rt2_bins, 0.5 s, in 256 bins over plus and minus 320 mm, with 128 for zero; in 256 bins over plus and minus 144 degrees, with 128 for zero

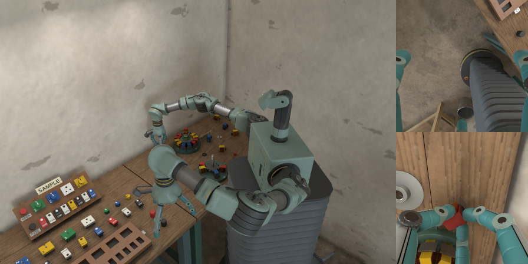R 529 -582 71, 2 -2 -100, 18 -98 2, 15, tips 0 -19 146, 8 5 144, -15 9 146. L 490 261 380, 0 0 -100, 50 -86 0, 142, tips 0 82 147, 71 -41 147, -71 -41 147. Base. Camera 467 959 1159, -10 -83 -55, -99 13 -2

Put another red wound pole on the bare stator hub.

0 88 156 139 128 128 117 255 128 128 128 128 128 128 128 128 128 128 128 128 128 128 128 0 128 128 128 128 128 128 128 128 128 128 128 128
